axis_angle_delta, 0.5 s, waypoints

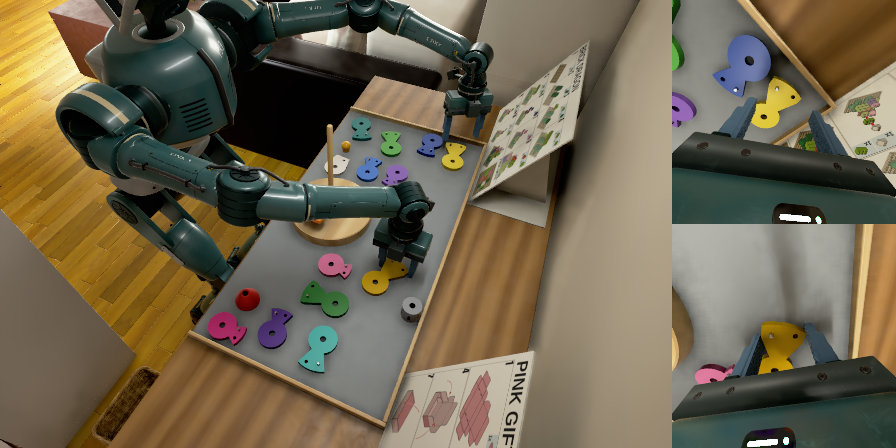R 605 -73 761, 0 -3 -100, 100 -1 0, 57. L 618 372 807, 5 -9 -99, 84 54 -1, 74. Base. Camera 714 -606 1564, -27 57 -78, 90 43 -1

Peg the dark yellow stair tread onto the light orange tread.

right position: 0.0 0.0 1.1; gripper: 4.6
left position: 0.0 0.0 0.0
base: 0.0 0.0 0.0
